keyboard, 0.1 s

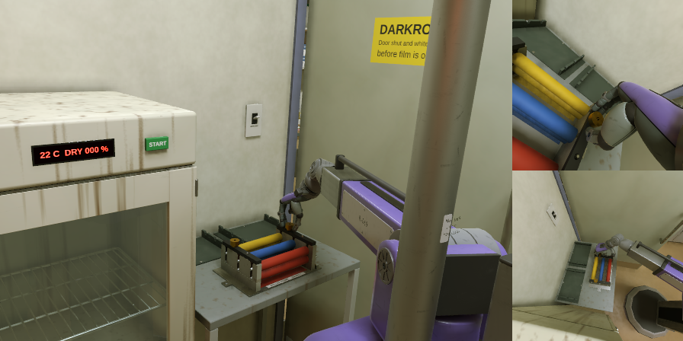R 133 540 1327, 1 100 -1, -65 1 76, 32, tips 15 24 122, 24 71 123, 6 71 123, -8 31 77, -18 32 69. Base. Camera 652, 1 26 96, 100 -5 0

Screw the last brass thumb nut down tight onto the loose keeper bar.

> q11 x1
